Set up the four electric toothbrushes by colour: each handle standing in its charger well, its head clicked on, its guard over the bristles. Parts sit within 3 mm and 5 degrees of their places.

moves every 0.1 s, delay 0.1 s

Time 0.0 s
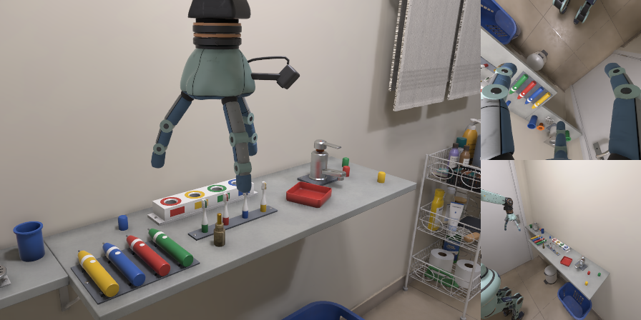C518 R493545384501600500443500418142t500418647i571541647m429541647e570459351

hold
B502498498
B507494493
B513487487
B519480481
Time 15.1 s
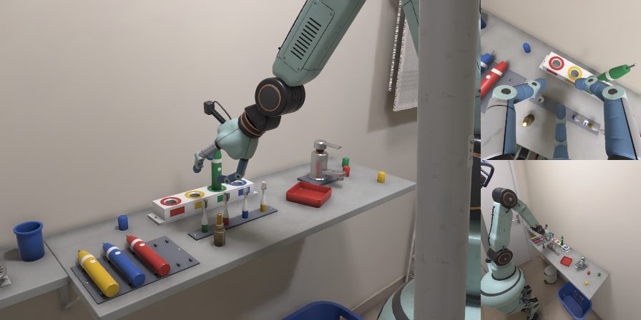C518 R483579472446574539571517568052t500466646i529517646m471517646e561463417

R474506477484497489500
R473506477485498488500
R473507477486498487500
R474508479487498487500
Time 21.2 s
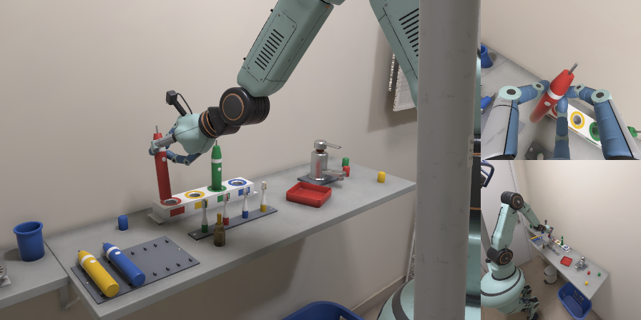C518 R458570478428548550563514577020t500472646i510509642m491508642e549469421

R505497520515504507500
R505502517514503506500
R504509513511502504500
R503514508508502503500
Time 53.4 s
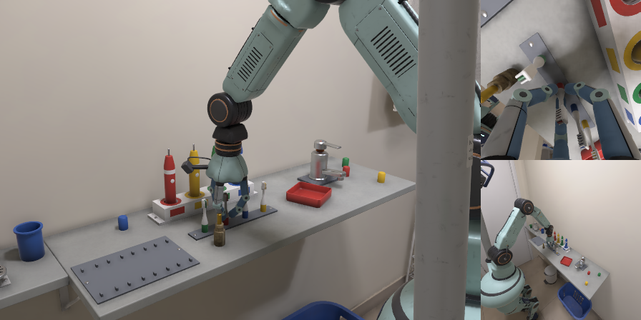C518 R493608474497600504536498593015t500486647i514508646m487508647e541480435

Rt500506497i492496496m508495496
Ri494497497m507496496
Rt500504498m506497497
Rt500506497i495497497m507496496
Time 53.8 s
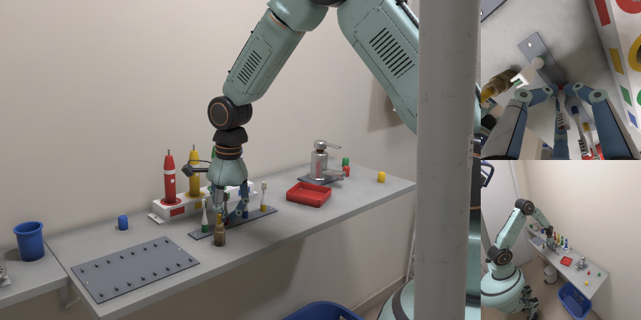C518 R493609474496600504536498593011t500487646i512507645m488507646e540481436

Rt500507497i493496496m509495495
hold
hold
R500493500
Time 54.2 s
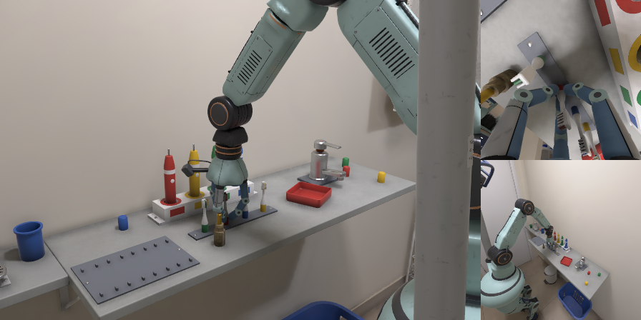C518 R493609474496600504536498593010t500487646i511507645m488507646e540480436

R499485501
R497474502
R494465503
R488457504
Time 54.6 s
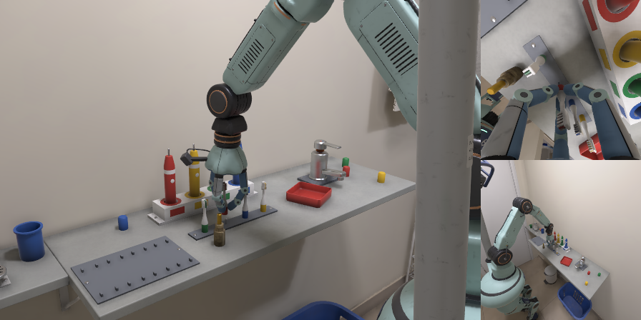C518 R492600475496600504536498593010t500488646i512507645m488507646e543478434

R484454506
R479455509500499500500t500507497i492495496m510494495
R475457511t500506497i493495496m508495495
R471459511500500501500t500507497i492495496m510494495
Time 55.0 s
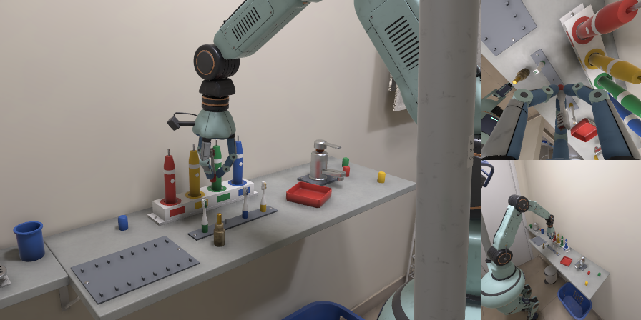C518 R484581478496600504535498594010t500488646i512507645m488507646e546474430

R469462512t500508496i490494495m511494494
R467465514t500509495i489494494m512493493
R466470514
R468480512
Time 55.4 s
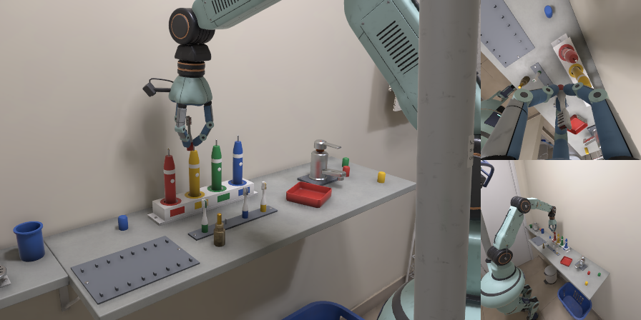C518 R472566483495600504535498593010t500488646i512506645m489507646e542477431

R473490510501500501500
R483498507
R491503504t500507497i491494495m510494494
R496503502t500505498i493496496m508495496
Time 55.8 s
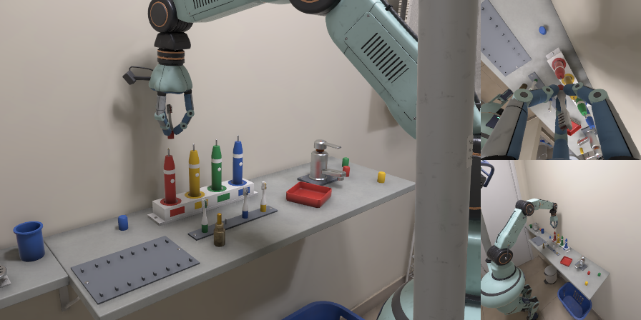C518 R460560487495600505536497593010t500488646i512507645m489507646e534484434

R498501501
hold
Rt500506497
hold
hold
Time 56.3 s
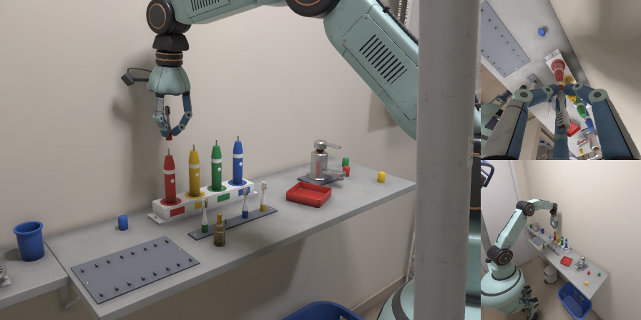C518 R459561487495600505536497593010t500487646i512506645m488507646e533485435

R499503500
R499505500
R499508500499500501500
R500510500499501502500
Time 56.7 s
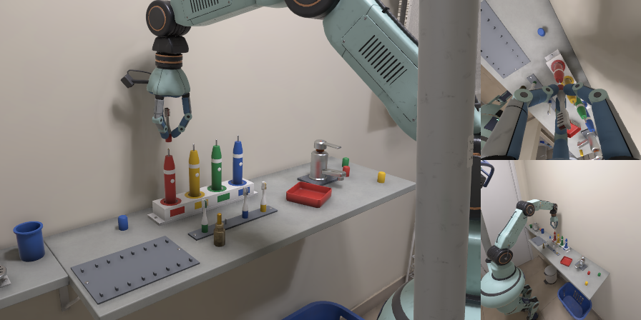C518 R459562487495600505536497593010t500488646i512506645m488507646e533485435

R500512500
R500512500
R500512500
R500511500
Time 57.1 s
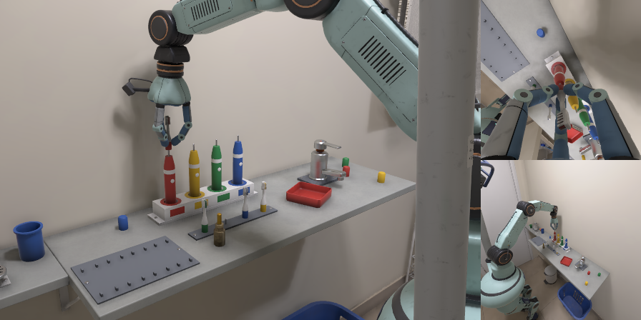C518 R459568487493600504536499593010t500488646i512506645m488507646e533486435

R500511500
R500512500t500507497i491495496m510494495
R500511500t500508497i490494495m511493494
R500510500t500509496i489494494m512493493
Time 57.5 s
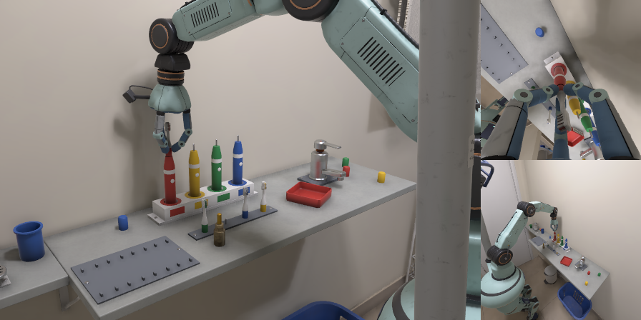C518 R459572487493600504536499593010t500488646i512506645m489507646e533486436

hold
Ri487494493m510494494
Rm510494495
hold
Rt500506497i490495495m507496496
R500503500t500502499i497498499m503498499
R500501500t500499500i501500500m499500500
Rt500497500i503502500m498501500
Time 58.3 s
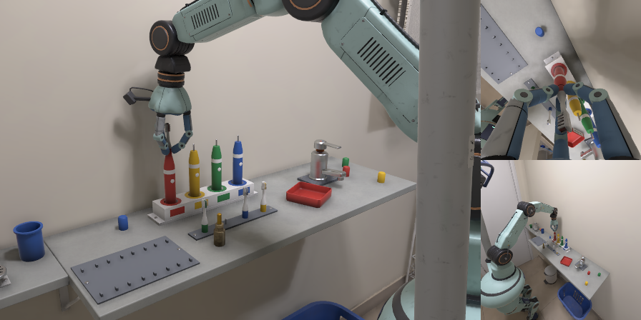C518 R459572487493600504536499593010t500488646i513506646m489507645e533487436

Rt500495500i504502500m496502500
Rt500492500i505504500m493504501
R500499500i503503501
Rt500496501i502502501
